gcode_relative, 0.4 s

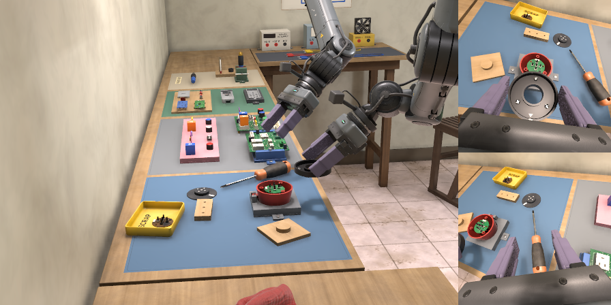R 318 -164 125, 69 34 -64, 44 -90 0, 56. L 260 33 104, 76 -2 -65, -2 -100 0, 82. Base. Camera 504 1181 544, -5 -94 -33, -100 6 -4

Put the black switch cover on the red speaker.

T2 G91 G1 X43.3 Y-2.0 Z-1.7 A0.0 B0.0 C-0.5 S79.9
M100 (base) -0.1 -0.4 0.0
